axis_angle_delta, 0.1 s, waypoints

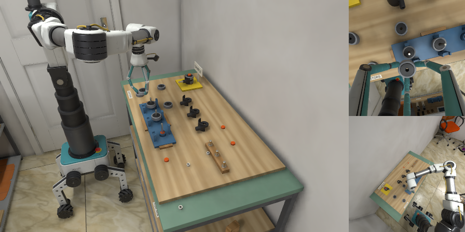R 403 -243 138, 0 0 -100, -70 -71 0, 43, tips 0 -28 199, 24 15 199, -23 14 199. Base. Camera 250 -1368 782, 22 78 -59, 96 -29 -3

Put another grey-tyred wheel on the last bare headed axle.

position: 0.1 -0.4 -0.2; rotation: -0.12 -0.98 0.16 0.3; gripper: 2.9; thumb: 0.0 1.5 -0.4; index: -2.2 -1.1 -0.7; middle: 2.0 -1.2 -0.7
base: 0.9 -6.9 0.1
